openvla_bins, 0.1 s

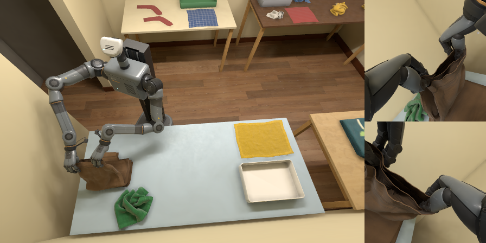R -664 309 1107, 5 81 59, 9 58 -81, 0, tips 17 36 125, 24 52 125, 6 51 126, -13 47 121. L -527 262 1096, -15 80 58, 30 -53 79, 0, tips 17 -42 121, 25 -58 125, 6 -58 125, -13 -52 121. Base. Camera 1329, 0 -47 -88

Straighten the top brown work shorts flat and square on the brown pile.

128 131 123 131 127 128 0 128 128 128 128 128 128 128 128 128 128 128 128 129 132 122 131 129 128 0 128 128 128 128 128 128 128 128 128 128 128 128 128 128 128
